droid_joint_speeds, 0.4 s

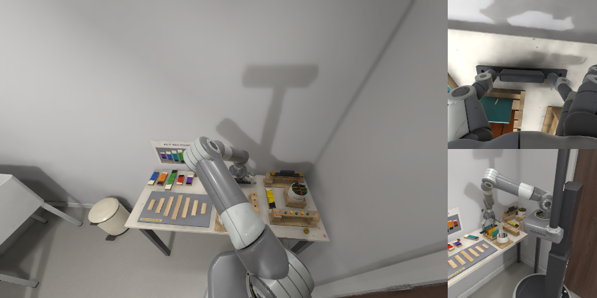R joints -32 65 -46 100 61 47 34, 652 -29 43, 15 -2 -99, -16 -99 0, 105, tips 0 -65 176, 30 125 157, 0 63 178, -30 125 157. Torso joints 867. Base. Camera 23 146 923, 73 -10 -67, -13 -99 0

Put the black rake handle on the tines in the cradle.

[0.00, 0.00, 0.00, 0.00, 0.00, 0.00, 0.00, 0.44, 0.000, 0.022, 0.001, 0.000, 0.000, 0.000, 0.000, -0.030, 0.000, 0.000, 0.000, 0.000, 0.000, 0.000, 0.000, 0.000]
